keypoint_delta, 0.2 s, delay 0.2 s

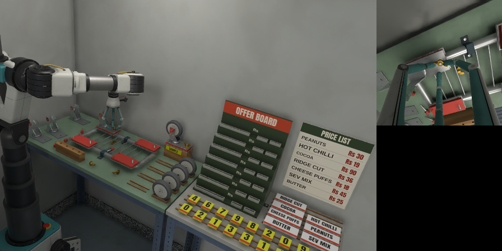R -340 917 1670, 0 100 0, 15 0 -99, 27, tips 0 -18 199, 22 8 200, -16 9 199. Base. Camera 981, 6 45 89, 99 -13 0

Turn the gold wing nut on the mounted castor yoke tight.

R503500503513500484487500514t500497501i485504497m500500500 B500500500
